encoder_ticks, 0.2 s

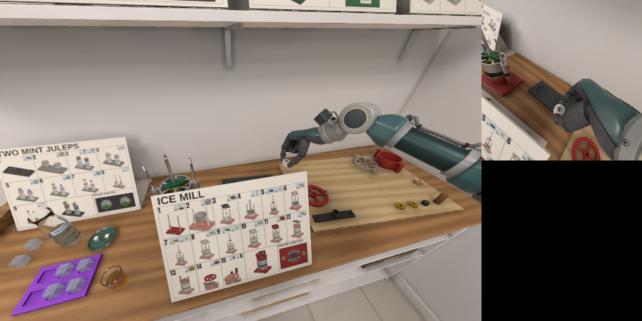R joints 101 58 -90 98 108 -56 16, 564 -129 251, -15 34 -93, 88 48 3, 10, tips 15 30 124, 15 63 125, 7 45 62, -10 43 56, -22 42 50. Torso joints 636. Base. Head 3 37. Camera 140 0 571, 79 4 -61, 5 -100 0
3196,2710,1029,3164,3277,1406,2233,10,15,30,124,15,63,125,7,45,62,-10,43,56,-22,42,50,636,0,0,2048,2080,2472

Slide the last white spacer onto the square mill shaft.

3203,2629,1050,3146,3301,1388,2222,0,16,40,121,17,53,123,7,45,63,-10,43,56,-22,42,50,635,0,0,2048,2080,2472
